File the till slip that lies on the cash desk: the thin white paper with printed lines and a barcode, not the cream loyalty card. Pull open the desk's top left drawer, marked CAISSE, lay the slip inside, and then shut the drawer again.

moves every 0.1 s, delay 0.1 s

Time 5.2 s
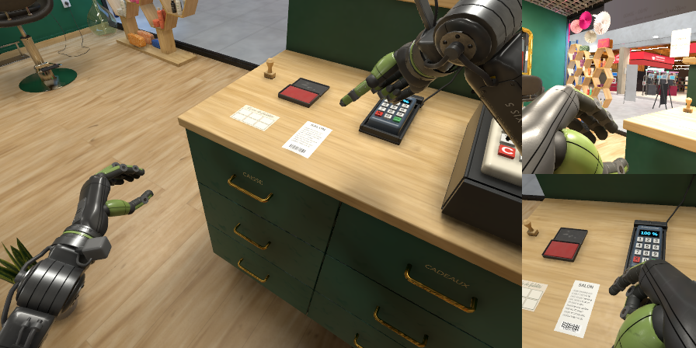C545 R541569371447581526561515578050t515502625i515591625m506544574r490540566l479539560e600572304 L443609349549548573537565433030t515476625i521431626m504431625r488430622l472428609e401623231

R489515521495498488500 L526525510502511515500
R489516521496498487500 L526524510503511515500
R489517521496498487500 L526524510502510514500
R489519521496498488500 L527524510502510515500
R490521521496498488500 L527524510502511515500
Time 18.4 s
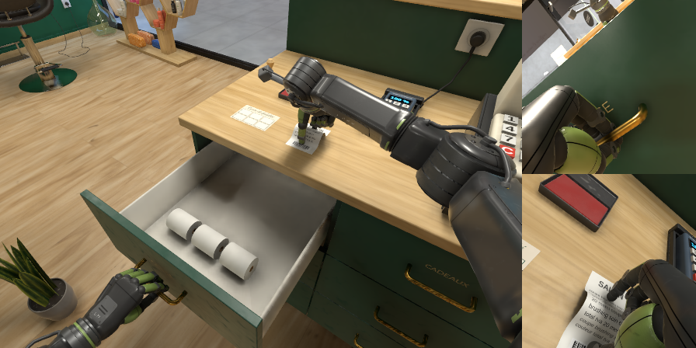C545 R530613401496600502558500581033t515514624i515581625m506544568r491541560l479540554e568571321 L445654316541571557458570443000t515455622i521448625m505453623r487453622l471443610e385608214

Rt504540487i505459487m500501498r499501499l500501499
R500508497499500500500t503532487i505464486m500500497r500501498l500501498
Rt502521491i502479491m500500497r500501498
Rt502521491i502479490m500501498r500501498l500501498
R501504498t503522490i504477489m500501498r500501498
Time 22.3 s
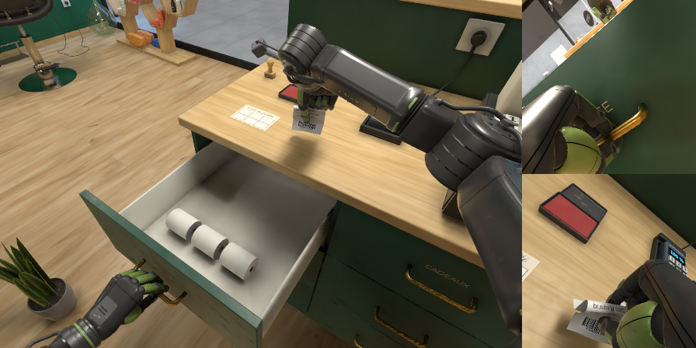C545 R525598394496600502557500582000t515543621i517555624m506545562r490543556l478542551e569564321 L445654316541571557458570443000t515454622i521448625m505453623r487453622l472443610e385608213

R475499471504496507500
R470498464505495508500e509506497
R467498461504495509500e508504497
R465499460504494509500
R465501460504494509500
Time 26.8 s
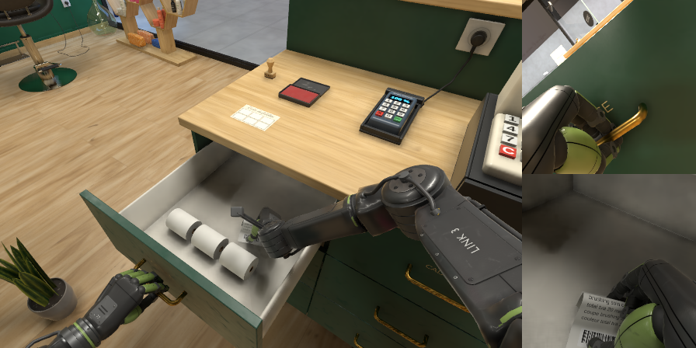C545 R494676369458589517538500592026t515518624i515576625m507543574r490540566l479539559e558584318 L445654316541571557457570443000t515454622i521448625m505453623r488453622l472444610e385608213

R498475495
R497466493
R497458489
R497452486e511468506 L501498499
R498450485e511466505 L502498501
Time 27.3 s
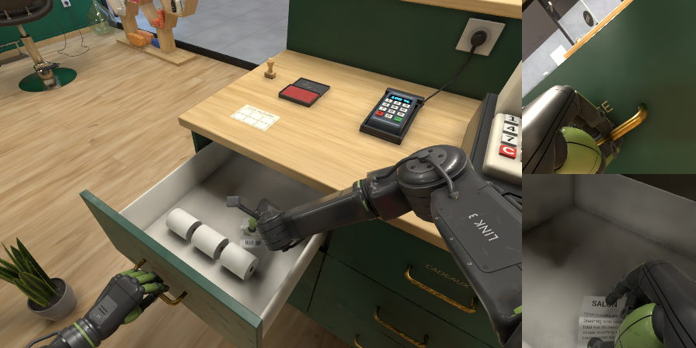C545 R493662366458589517539500592026t515518624i515576625m507543574r490540566l479539559e562574321 L445654316542571557457570443000t515454622i521448625m505453623r488453622l472444610e385608213

R500450485501499501500e512467503 L503498503
R503451484502499501500e517469500 L506497507r501505497l502504499
R507451484503498502500 L510496512i498522489l500502499
R512452485504497503500 L514496518
R516454484505497504500 L517496522
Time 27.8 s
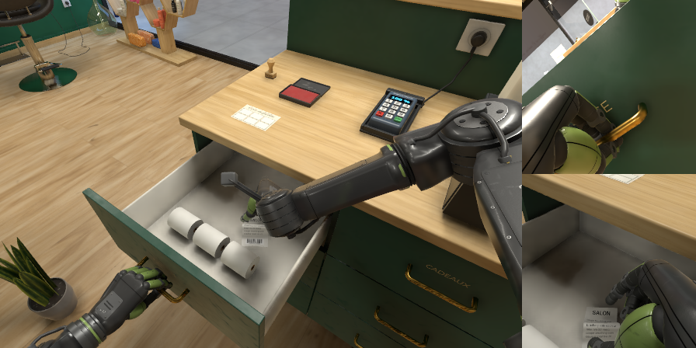C545 R494632357456588520537497593026t515518624i515576625m507543574r490540566l479539559e574555321 L448655320541571557458570443000t515454622i521449625m505453623r488457620l473446609e387611218

R519454483506496505500 L520496526
R520454483507495505500e536478483 L523496530
R521454483507496505500e536480480 L526496535
R520456484507496505500e534482478 L528496539
R519459485507496504500 L531496542
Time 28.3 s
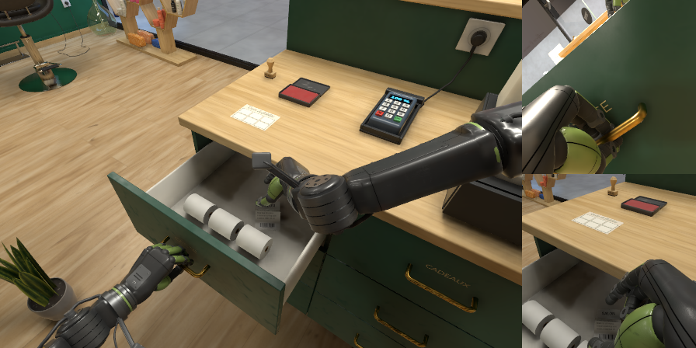C545 R502609349448581526531490594026t515518624i515576625m507543574r490540566l479539559e589545313 L458654333542571557458570443000t515454622i521449625m505453623r488457620l472446609e391615231

R517464487506496504500 L532496544
R512475491504497503500 L532495544
R507484494 L532495543
R503492496501499501500 L530495541
L528495538
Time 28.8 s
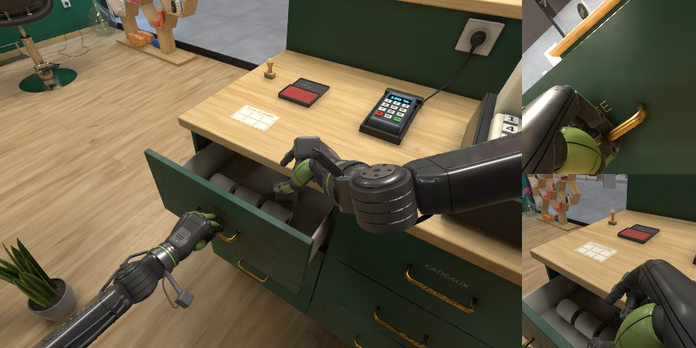C545 R509593343442576530526483595026t515518624i515576625m507543574r490540566l479539559e603541302 L475655358542571557458570443000t515454622i521449625m505453623r489457620l472446609e407618258

L525495533
L522495528
L518495523
L515495519
L512495514
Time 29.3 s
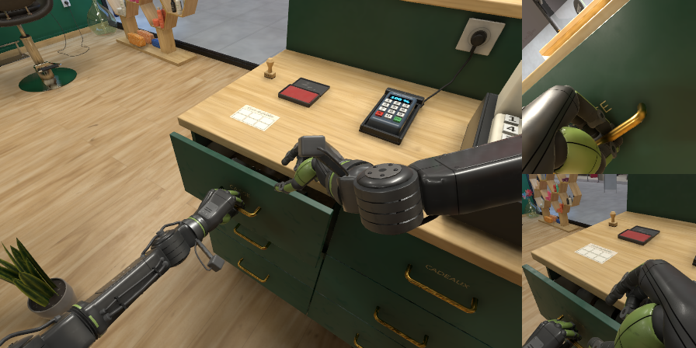C545 R509593343441575530526482595026t515518624i515576625m507543574r490540566l479539559e603541302 L487655374541571557457570443000t515454622i521449625m505453623r488457620l472446609e421616272

L509495510
L507495507
L505495504
L504495503
L504495503
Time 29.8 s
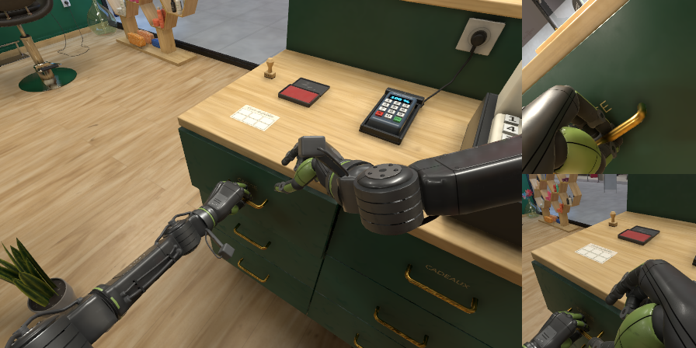C545 R509593343441575530526482595026t515518624i515576625m507543574r490540566l479539559e603541301 L490655379541571557457570443000t515454622i521449625m505453623r489457620l472446609e425614276

L504495503
L504495502
L503495502
L503495502t506469482
L503495501
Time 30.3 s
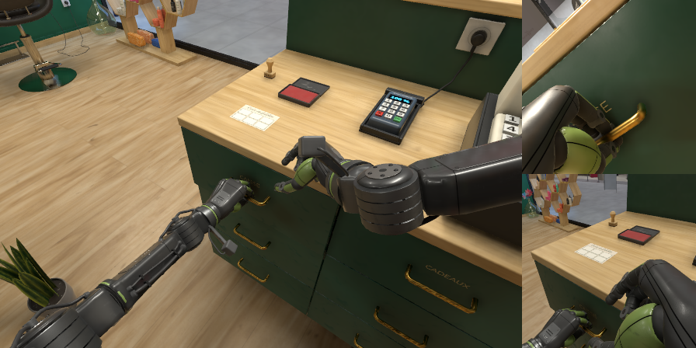C545 R509593343441575530526482595026t515518624i515576625m507543574r490540566l479539559e603541301 L492655381541571557457570443000t515454622i521449625m505453623r488457620l472445609e428613277

L501496500
L500496498
L500496499
L501496500
L502496501
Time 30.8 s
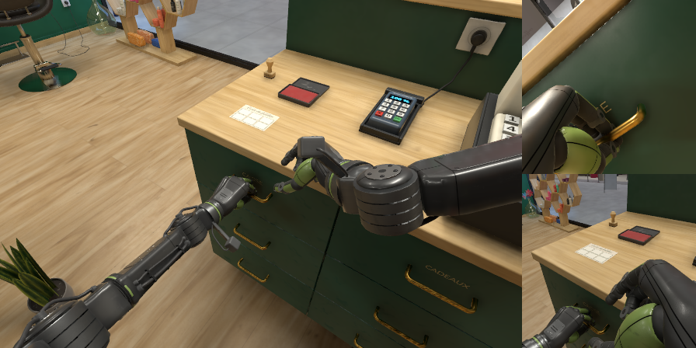C545 R509593342441575530526482595026t515518624i515576625m507543574r490540566l479539559e603541301 L493655383541571557457570443000t515454622i521449626m505453623r488456621l471444609e431612279

L501496501
hold
R499499499 Lr500501499l501502500
R499499499
Lt506469481
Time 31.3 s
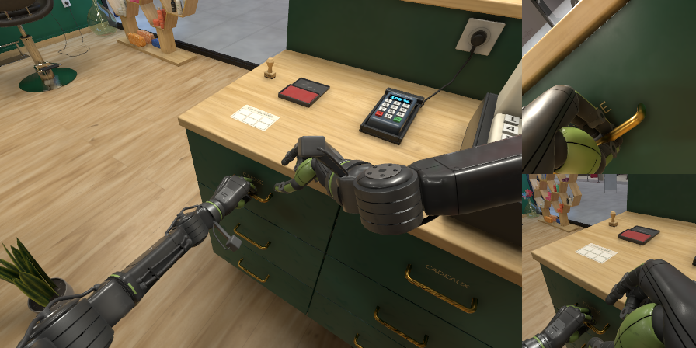C545 R509593343441575530526482595026t515518624i515576625m507543574r490540566l479539559e603541302 L494655383541571557457570443000t515454622i521449625m505453623r488456620l472445609e431612280

hold
Ll500502499
hold
hold
L500498499l502502499
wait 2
Ll501502500
L499498499500500500500l500501500
Ll500502500
hold
Lt505471481i499521489l501503499
L500498499t503479488i499514494m499504498l501502499
L500497499501499498500t500495496i501503499m499500500l500501500
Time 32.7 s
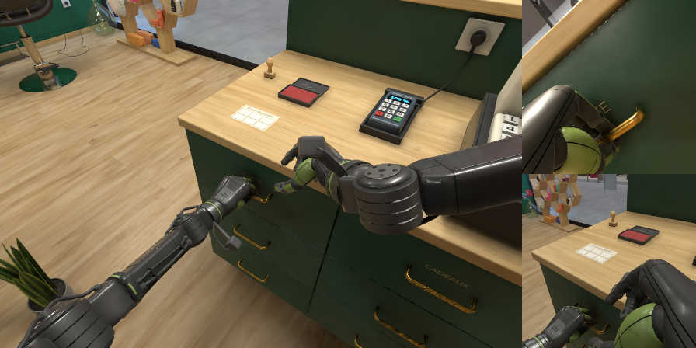C545 R509593343441575530526482595026t515518624i515576625m507543574r490540566l479539559e603541302 L494655383541571557457570444000t515454621i520448626m505453623r488457620l472446609e432612280

L500496499503499497500t499504499i501496501m499497501r500499500l500498500
L500496499t499506499i501493501m500495501r499496500l500497500
Lt499507500i501491501m499493501r499492501l500494500
Lt499519501i500482501m500484501r498477503l500485500
L497499498t500519502i500485500m500485501r499481502l500488500
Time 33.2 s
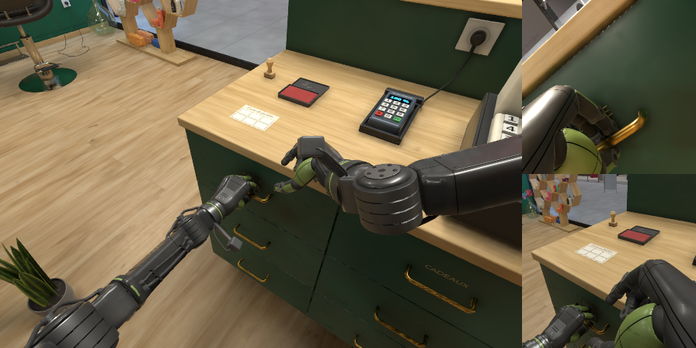C545 R509593343441575530526482595026t515518624i515576625m507543574r490540566l479539559e603541302 L494654384543568559459573445001t514461621i522442626m503448624r487453620l472443609e433613279

L496495496t501511502i499488499m500487501r501488500l500492500
L496490494t501502502i499491499m500488502r501495500l501497500
L493487489t501498501m501490502r501497500
R499499499 L488486482i500501500m501493501
L480488472i500504500m500501500r500499500
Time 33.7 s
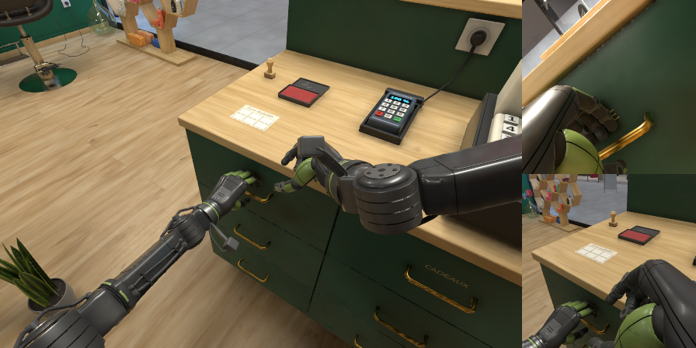C545 R509593343441575530526482595026t515518624i515576625m507543574r490540566l479539559e603541302 L492650381543568559459573445033t514477624i521427625m504429625r487432622l473430609e427614277

L475490465m500504500
L475492464t500499501i500502500
L479493468
L485496477i500501500
L491497487
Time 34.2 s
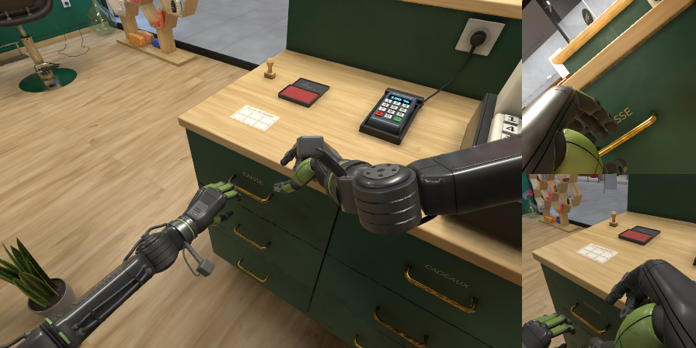C545 R509593343441575530526482595026t515518624i515576625m507543574r490540566l479539559e603541302 L480646365543568559460573445029t515475624i521431625m504431626r487432622l473430609e408617262

L496498494
L499499498
hold
hold
hold
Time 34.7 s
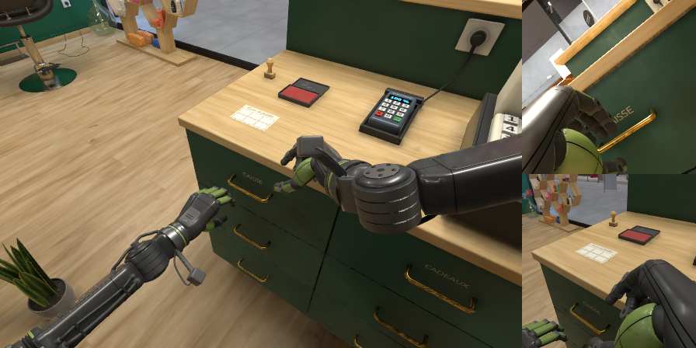C545 R509593343441575530526482595026t515518624i515576625m507543574r490540566l479539559e603541302 L478645361543568559460573445028t515475625i521432625m504431626r487432622l473430609e405617259

hold
hold
hold
hold
hold
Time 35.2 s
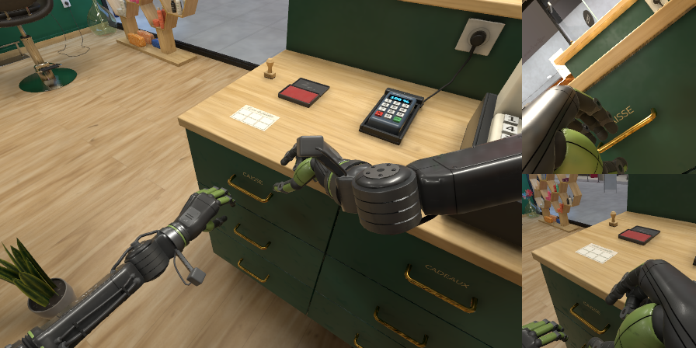C545 R509593343441575530526482595026t515518624i515576625m507543574r490540566l479539559e603541302 L478645361543568559460573445028t515475625i521432625m504431626r487432622l473430609e405617259

hold
hold
hold
hold
hold
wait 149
done
